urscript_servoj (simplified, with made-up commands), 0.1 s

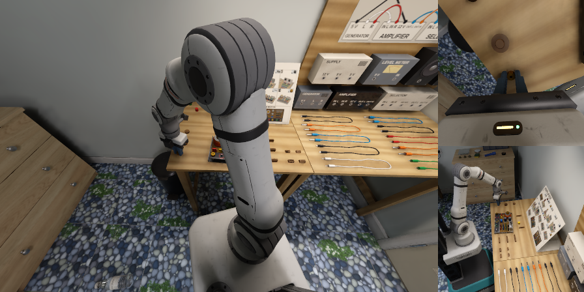R joints -29 17 118 1 46 67, 446 215 14, -1 0 -100, -63 -78 0, 17. Torso joints 305. Base. Head -14 50. Camera -2 132 552, 62 -15 -77, -24 -97 0
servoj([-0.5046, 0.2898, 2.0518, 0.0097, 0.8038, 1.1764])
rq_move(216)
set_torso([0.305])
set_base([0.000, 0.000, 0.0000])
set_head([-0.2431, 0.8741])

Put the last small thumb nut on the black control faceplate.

servoj([-0.5038, 0.2671, 2.0433, 0.0093, 0.8346, 1.1760])
rq_move(235)
set_base([0.000, 0.000, -0.0002])
